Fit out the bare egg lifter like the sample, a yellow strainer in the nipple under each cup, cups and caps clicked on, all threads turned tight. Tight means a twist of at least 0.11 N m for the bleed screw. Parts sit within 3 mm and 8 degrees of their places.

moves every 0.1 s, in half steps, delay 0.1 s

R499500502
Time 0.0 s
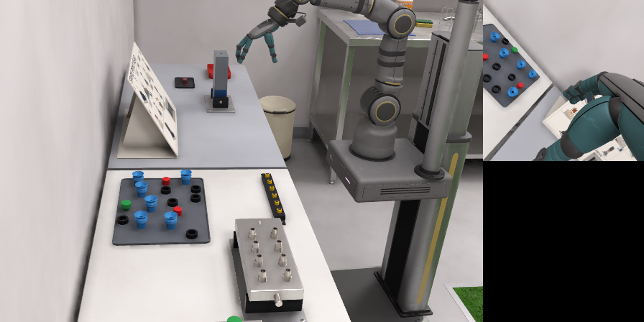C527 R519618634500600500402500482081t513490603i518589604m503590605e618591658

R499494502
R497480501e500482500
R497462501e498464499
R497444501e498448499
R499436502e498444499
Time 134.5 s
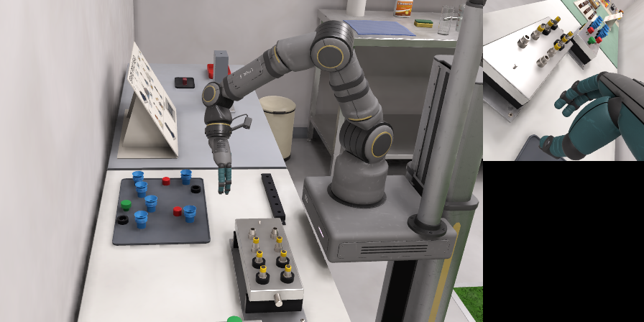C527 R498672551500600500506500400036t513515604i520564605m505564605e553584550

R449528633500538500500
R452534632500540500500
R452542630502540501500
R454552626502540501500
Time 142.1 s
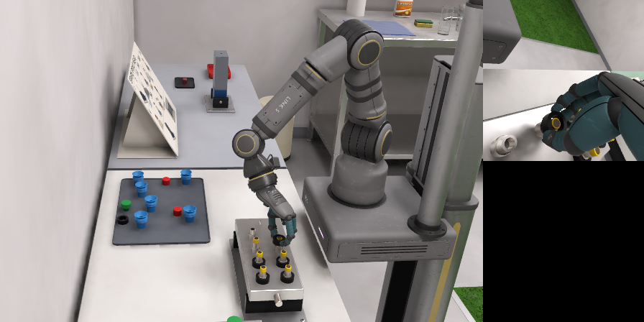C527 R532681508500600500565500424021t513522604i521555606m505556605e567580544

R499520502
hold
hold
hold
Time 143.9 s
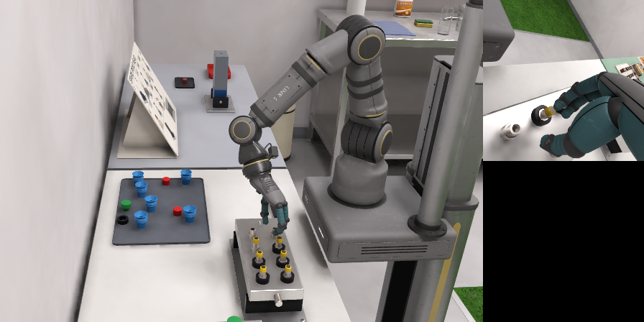C527 R526674514500600499553500415032t512517605i520562606m505561605e568579548

R401496599500542500500
R399502598500542500500
R399506600502544501500
R399512598502544501500
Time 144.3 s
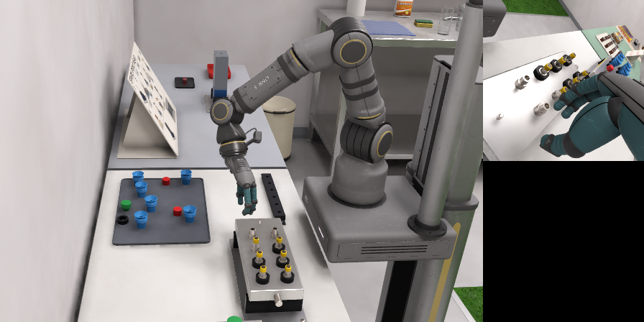C527 R510673529500600499531499405032t512517605i520562606m505561605e562581547

R401516599502542501500
R402524597499542502500
R404530597499542502500
R404538595499542502500
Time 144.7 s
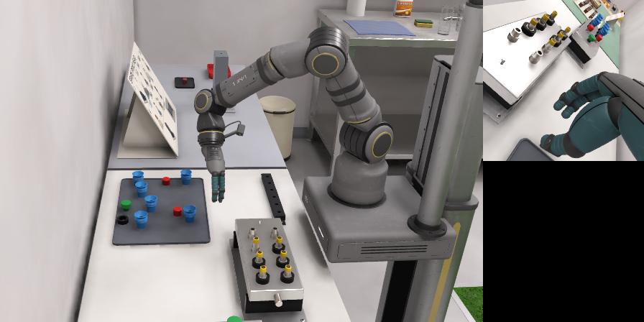C527 R494675545501600500508500400032t512517605i520562606m505561605e550587547

R408548592502542501500
R412562585502542501500
R421572578502542501500
R439574560499536502500
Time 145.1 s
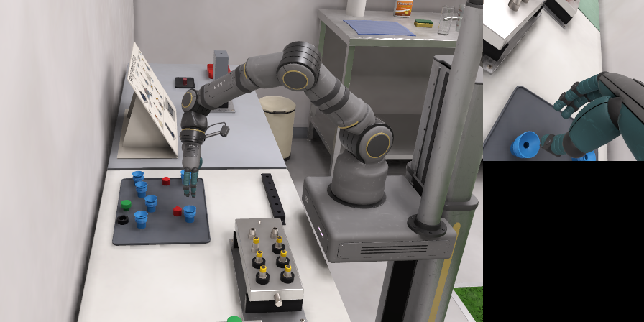C527 R478683560501600500484500401032t512517605i520562606m505561605e537597550

R460568540499526502500
R479546521499516502500
R491524508
hold
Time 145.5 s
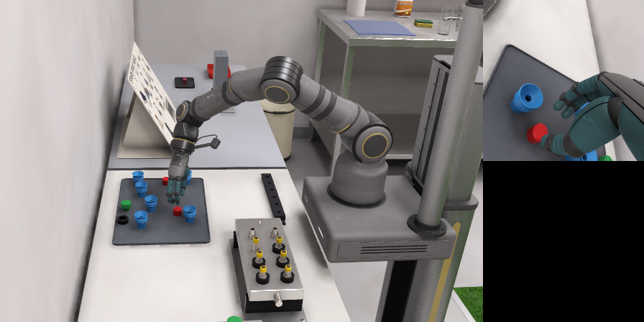C527 R470694569501600500467500405032t512517605i520562606m505561605e529606555

hold
R500500500
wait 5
R501512498
R501526498
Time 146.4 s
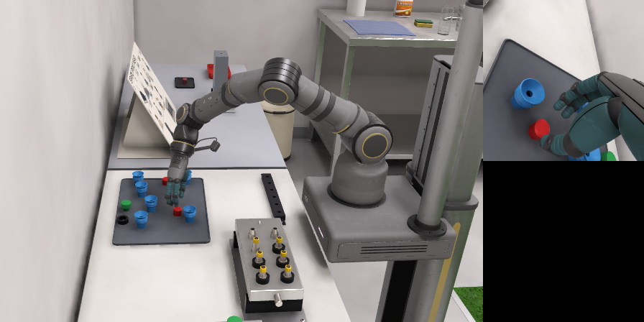C527 R470695569500600500466500406032t512517605i520562606m505561605e529607555

R500536500
R499538502t500503500i500495500m500497500
R499530502t500505500i500493500m500495500
R500522500t500505500i500493500m500495500
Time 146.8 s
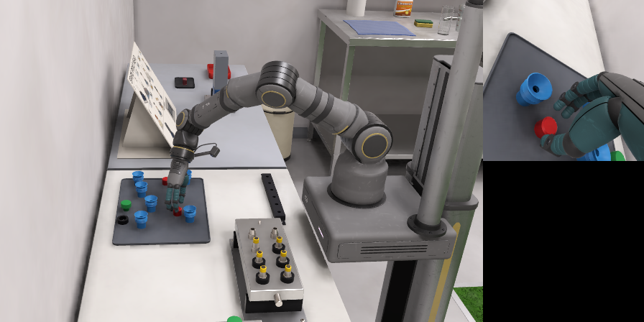C527 R470700569500600500466500406031t512517605i520561606m505561605e527609555

R500512500t500505500i500493500m500495500
Rt500505500i500493500m500495500
Rt500499500m500495500
Rt500499500i500498499m500495500
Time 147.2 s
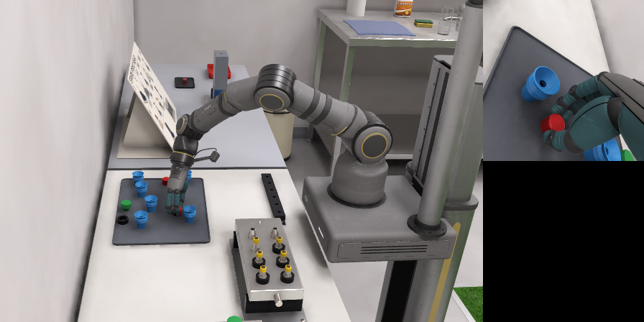C527 R470702568500600500466500406019t512522605i520553606m505555605e526611556

Rt501507498i499495498m500498499
Rt502517495i499492497m500496497
Rt503523493i498490497m500494496
Rt502517495i498491497m500494497
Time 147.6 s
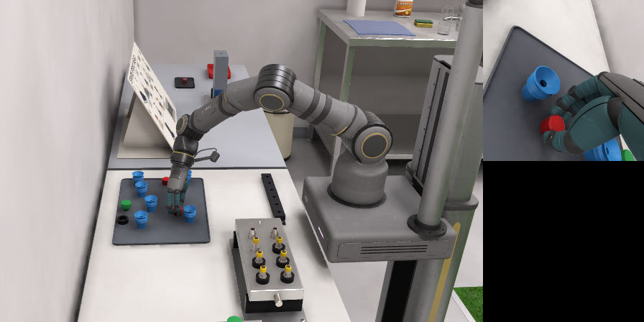C527 R470703569500600500466500406016t512522604i520551606m505552605e526611556

R500486500
R500464500500498500500m500493497
R506434494500492500500
R516404484500488500500
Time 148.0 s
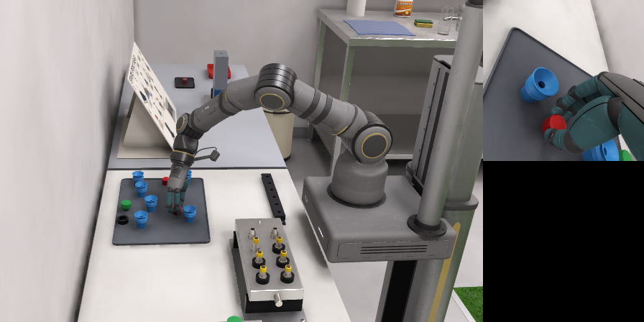C527 R470701569500600500466500406015t513524604i520551606m505553605e527610555

R531388470500482500500
R544382453500480500500t502517495i498490497m500492497
R559394439500480500500t502519494m499491497
R572408426500480500500t502521493i498488496m499490496
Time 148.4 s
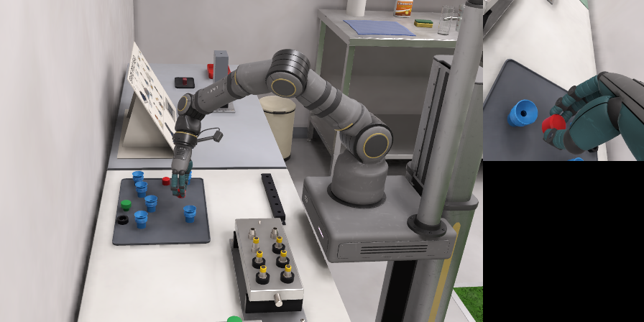C527 R474684564500600500474500403015t513524604i520551606m505553605e534600553

R581426419500480500500
R587440410499478497500
R591454405499478497500
R594466402499478497500
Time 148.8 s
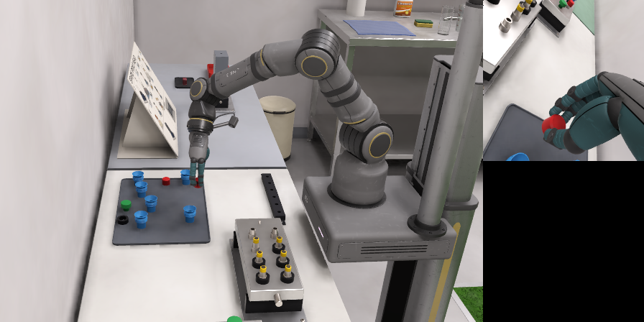C527 R486671552499600500485500401014t512524604i521550606m505553605e549587549

R595480400501478498500
R597492401501478498500
R594508402500480500500
R594522404498480499500
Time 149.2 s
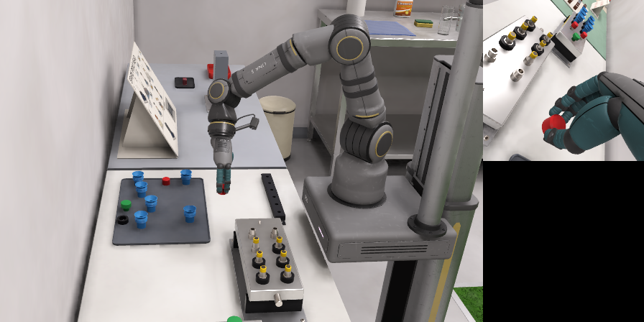C527 R502667535500600500498500400014t512524604i521550606m505553605e565579551

R581538417498482499500
R561548440499484497500
R537544463
R516530484
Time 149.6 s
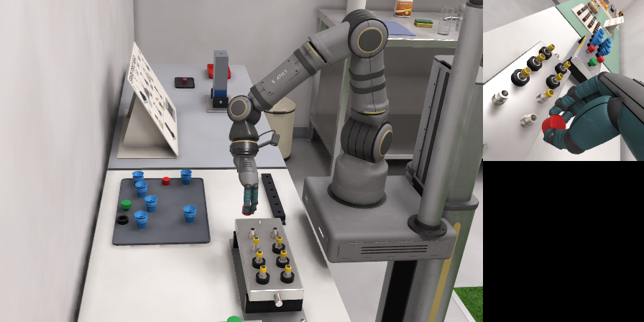C527 R515672521500600500508500400014t512524604i521550606m505553605e572577554

R506512494500498500500
R500504500
hold
hold
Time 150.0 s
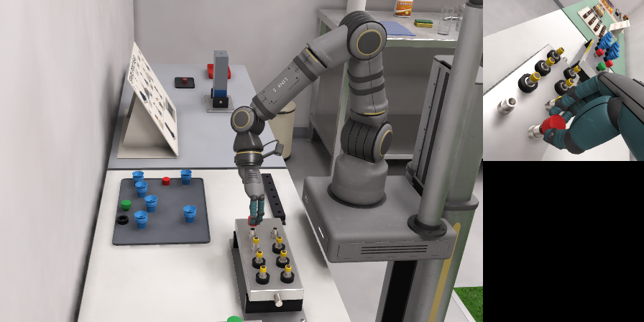C527 R518675519500600500511500401014t512524604i521550606m505553605e570577552

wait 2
R500506500
R501512498
R501518498
R500518500
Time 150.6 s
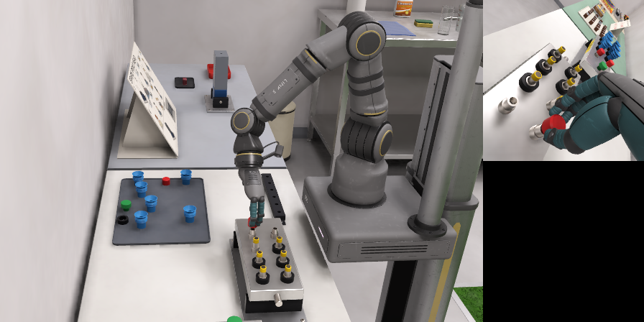C527 R518677519500600500510500401014t512524604i521550606m505553605e570578552

R500518500
R499518502
hold
hold
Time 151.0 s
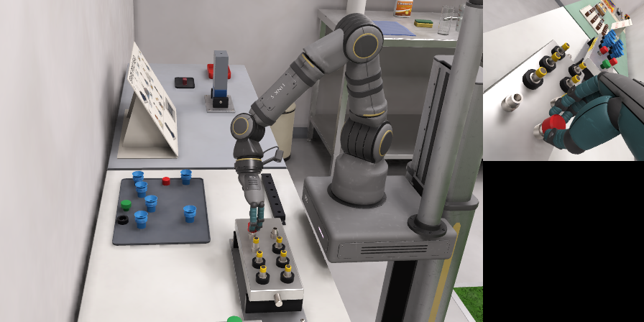C527 R518680518500600500511500401014t512524604i521550606m505553605e568578550

hold
R500500500
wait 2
R499506502t501511497i499494498m500495498e497502489
R499510502t500501500i500501500m500499500
Rt500499500m500501500
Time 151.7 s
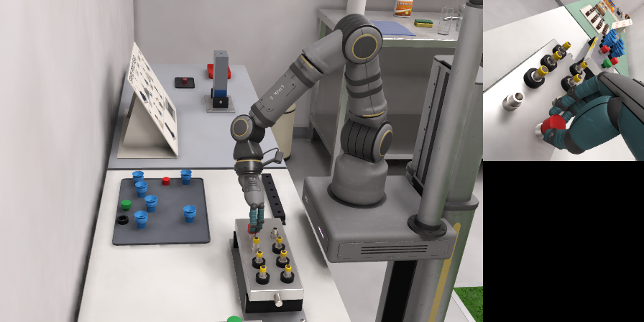C527 R518680518500600500511500401015t512524604i521550606m505553605e567579549

R498502499t500499500i500502500m500502500
R499496502t500499500i500502500m500503500
R497492501t500498500i500503500m500503500
R492478504500504500500t501494500i499510500m500506500
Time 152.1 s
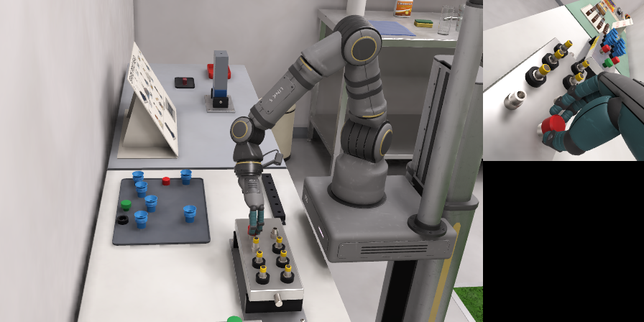C527 R518681518500600500511500401020t512521605i521552606m505555605e567579547

R480464510500508500500t501498500i499505500m500501500
R448458525500520500500t501495500i499508499m500505500
R416464540500530500500t500496500i500506499m501505500
R389476551500538500500t500497500
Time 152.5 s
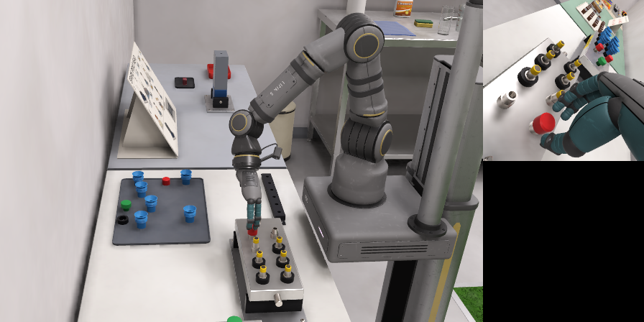C527 R515677520500600500506500400029t513518605i520559606m505559605e569578550

R379486556500542500500i500502500
R374492559500542500500
R374498560500542500500
R374504560499542502500
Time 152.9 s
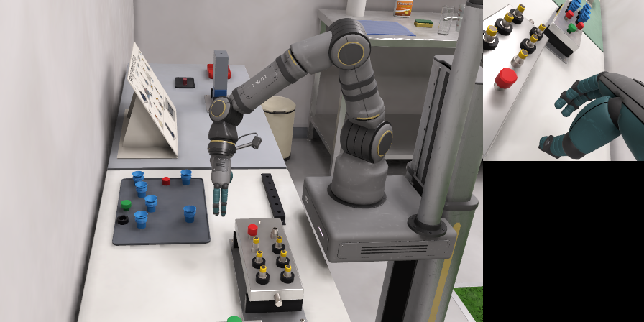C527 R497673528500600500484500401036t512515605i520564605m506564605e561582546

R376510559499544502500
R376514559499544502500
R377518557499544502500
R377524557499544502500
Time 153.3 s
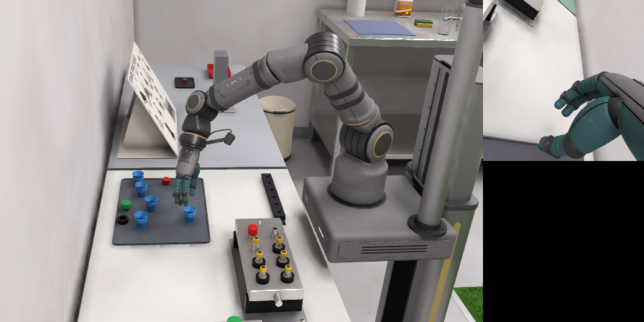C527 R476675538501600500461500408036t512515605i520564605m506564605e548589543

R377532555499542502500
R379540556499542502500
R384548555499544502500
R391562551501544503500
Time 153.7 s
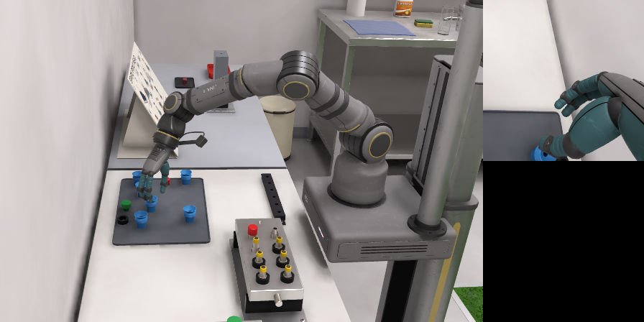C527 R456679547501600500440500420036t512515605i520564605m506564605e535601544

R401572546501542503500
R424576535499534502500
R446568525499526502500
R470546514499516502500
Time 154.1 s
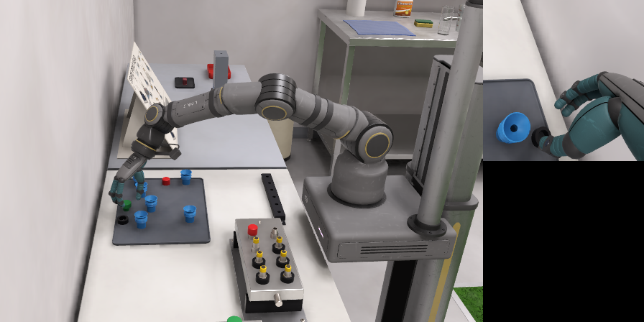C527 R440690555501600500423501436036t512515605i520564605m506564605e526615548

hold
hold
hold
hold
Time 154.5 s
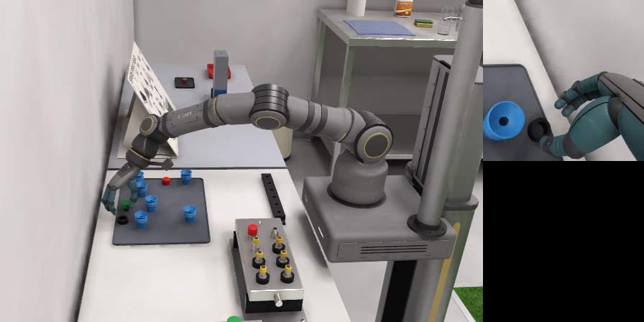C527 R436696556500600500419500441036t512515605i520564605m506564605e523620549

R500512500
R500526500
R499538502
R500538500t500504500i500497500m500497500
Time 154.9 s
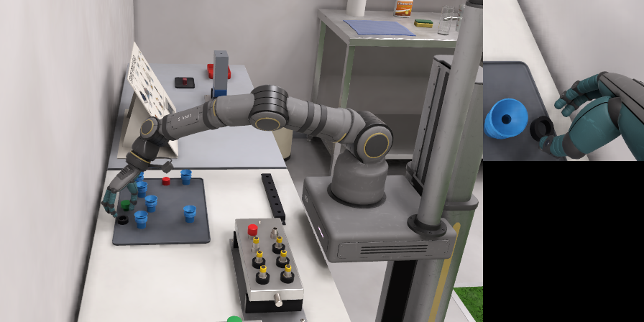C527 R436698556500600500419500441036t512515605i520564605m506564605e523621549

R500530500t500506500i500495500m500495500
R500520500t500506500i500495500m500495500
R499510502t500505500i500495500m500495500
Rt500505500i500495500m500494500
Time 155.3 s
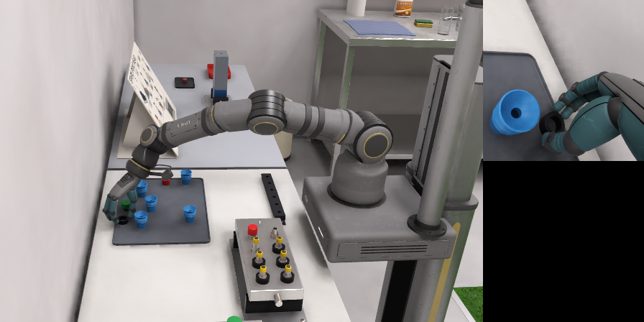C527 R436703556500600500419500441026t513520605i520559605m506559605e522624550

R501504503t500502500i500495500
Rt500504499i500499499m500499499
Rt501511497i499496499m499496498
Rt502519494i499494498m499493497
Rt502519494i499491498m499491497
